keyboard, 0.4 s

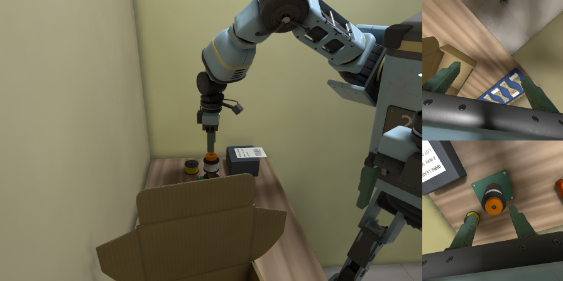R 4 422 803, 1 100 0, -8 0 -100, 58. L 271 267 281, 1 100 -1, 59 -1 -81, 110. Camera 602, 0 45 89, 100 -1 0

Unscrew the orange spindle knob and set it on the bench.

R> f4 w1 e1
